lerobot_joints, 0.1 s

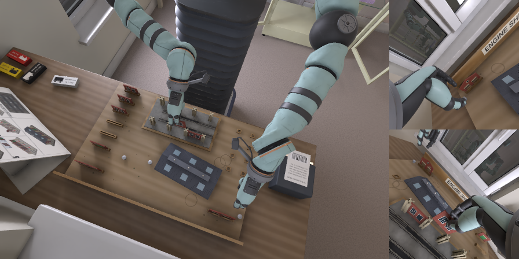R joints 44 16 -65 81 28 -80 98, 494 5 131, 10 5 -99, 99 3 10, 0, tips 13 34 104, 18 45 105, 4 45 105. L joints 61 29 -66 35 70 -40 37, 662 254 147, 0 0 -100, -100 0 0, 20, tips 13 -17 104, 13 -62 106, 6 -36 62. Torso joints 385. Base. Camera 770 132 758, -39 -9 -92, -33 94 4
{"right_j1.pos": 44.3, "right_j2.pos": 16.4, "right_j3.pos": -64.6, "right_j4.pos": 81.1, "right_j5.pos": 28.1, "right_j6.pos": -79.6, "right_j7.pos": 98.3, "right_grip.pos": 0, "right_thumb_x.pos": 12.8, "right_thumb_y.pos": 33.8, "right_thumb_z.pos": 103.9, "right_index_x.pos": 17.9, "right_index_y.pos": 45.0, "right_index_z.pos": 104.7, "right_middle_x.pos": 3.6, "right_middle_y.pos": 44.8, "right_middle_z.pos": 105.5, "left_j1.pos": 60.8, "left_j2.pos": 29.0, "left_j3.pos": -66.3, "left_j4.pos": 34.8, "left_j5.pos": 70.2, "left_j6.pos": -40.0, "left_j7.pos": 37.0, "left_grip.pos": 25, "left_thumb_x.pos": 12.7, "left_thumb_y.pos": -16.5, "left_thumb_z.pos": 104.3, "left_index_x.pos": 12.6, "left_index_y.pos": -62.1, "left_index_z.pos": 105.7, "left_middle_x.pos": 5.6, "left_middle_y.pos": -36.4, "left_middle_z.pos": 62.4, "t1.pos": 385.0, "forward.pos": 0.0, "left.pos": 0.0, "turn_left.pos": 0.0}

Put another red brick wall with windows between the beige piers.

{"right_j1.pos": 44.2, "right_j2.pos": 16.4, "right_j3.pos": -65.1, "right_j4.pos": 80.6, "right_j5.pos": 27.3, "right_j6.pos": -78.6, "right_j7.pos": 98.7, "right_grip.pos": 0, "right_thumb_x.pos": 13.7, "right_thumb_y.pos": 44.8, "right_thumb_z.pos": 99.6, "right_index_x.pos": 16.9, "right_index_y.pos": 38.8, "right_index_z.pos": 102.1, "right_middle_x.pos": 4.1, "right_middle_y.pos": 40.2, "right_middle_z.pos": 103.1, "left_j1.pos": 60.8, "left_j2.pos": 29.0, "left_j3.pos": -66.3, "left_j4.pos": 34.9, "left_j5.pos": 70.2, "left_j6.pos": -39.9, "left_j7.pos": 37.0, "left_grip.pos": 26, "left_thumb_x.pos": 12.7, "left_thumb_y.pos": -16.1, "left_thumb_z.pos": 104.4, "left_index_x.pos": 12.5, "left_index_y.pos": -62.1, "left_index_z.pos": 105.7, "left_middle_x.pos": 5.6, "left_middle_y.pos": -36.6, "left_middle_z.pos": 61.8, "t1.pos": 384.9, "forward.pos": 0.1, "left.pos": 0.0, "turn_left.pos": 0.0}
